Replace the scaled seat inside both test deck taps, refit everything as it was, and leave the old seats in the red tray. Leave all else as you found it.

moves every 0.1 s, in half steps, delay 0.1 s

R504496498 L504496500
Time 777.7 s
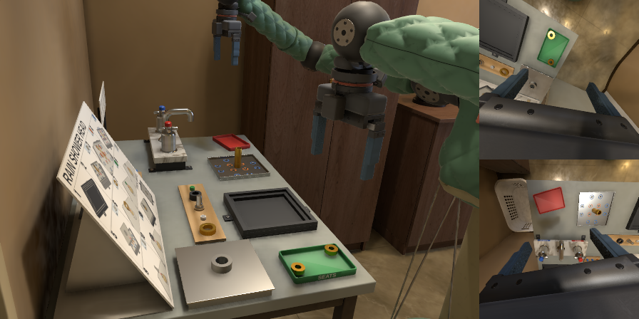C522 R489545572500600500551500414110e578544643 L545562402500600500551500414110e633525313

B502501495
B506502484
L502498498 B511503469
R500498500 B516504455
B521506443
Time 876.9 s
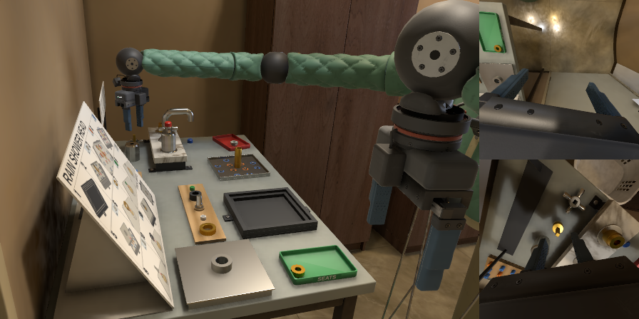C522 R414601557500600500546500589045e536550598 L547562340500600500510500400110e651536274

R502508502500502500500
R502502502
hold
hold
hold
hold
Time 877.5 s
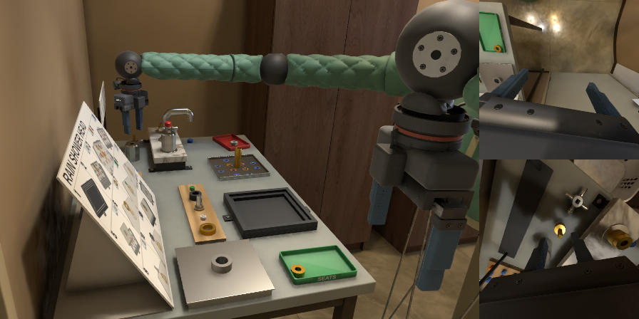C522 R414603556500600500549500587045e535551596 L547562340500600500510500400110e651536274

hold
R504498504
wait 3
R502506502
R502516502
R502532502
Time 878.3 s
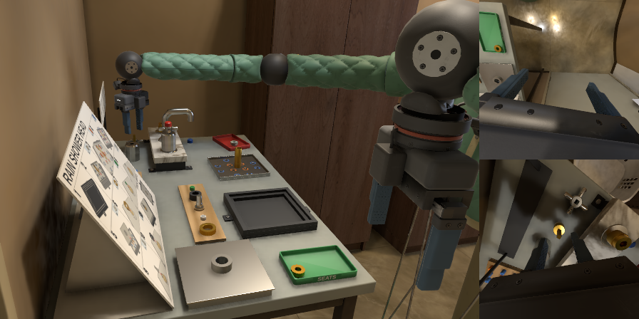C522 R414604557500600500549500587045e535551597 L547562340500600500510500400110e651536274

R502546502e491518479
R502552502
R502546502
R502534502
R504520502
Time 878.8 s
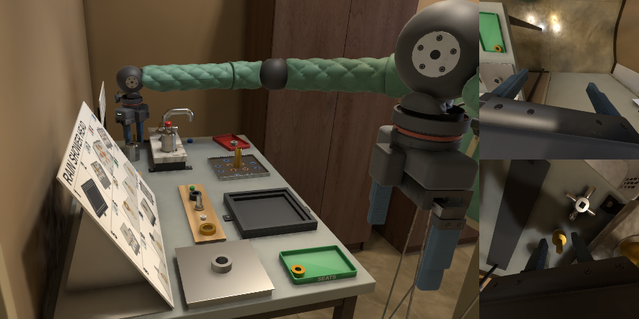C522 R414616557500600500549500587045e535556596 L547562340500600500510500400110e651536274

hold
R502498502
R502496502500500500460
R502498502500500500460
R502498502500500500460
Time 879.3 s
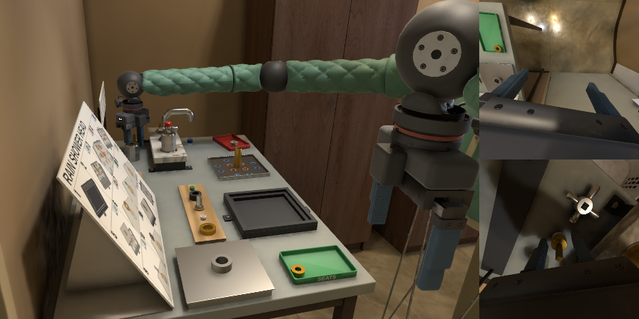C522 R414619557500600500549500587045e535557596 L547562340500600500510500400110e651536274

R502498502500500500474
R502496502
R502488502
R502476502
R504462502
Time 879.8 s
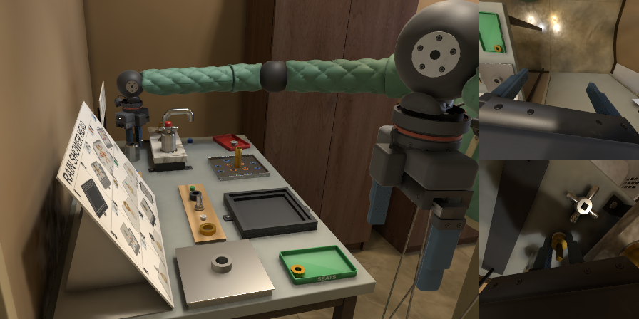C522 R414618557500600500549500587026e535557595 L547562340500600500510500400110e651536274

R504454500
R502458500
R502470502
R502484502
hold
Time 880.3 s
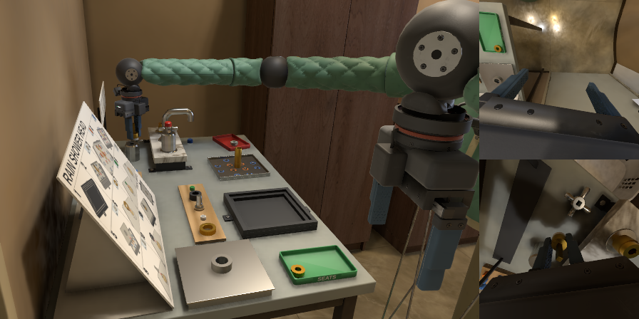C522 R414609557500600500549500587026e535553596 L547562340500600500510500400110e651536274

hold
hold
R509484509
R519470517
R532454532e516484525
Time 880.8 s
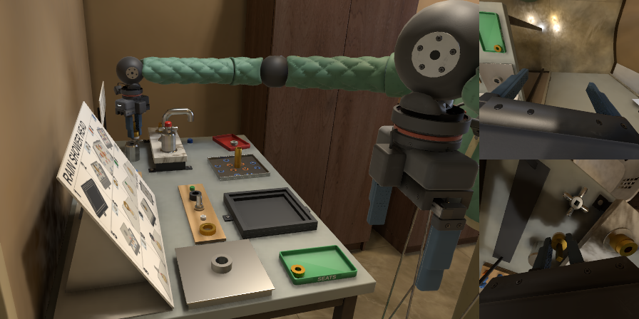C522 R415607558500600500549499587026e535553597 L547562340500600500510500400110e651536274

R545448543e525480540
R556448556e539486553
R564456562e544490557
R558472558
R545488545
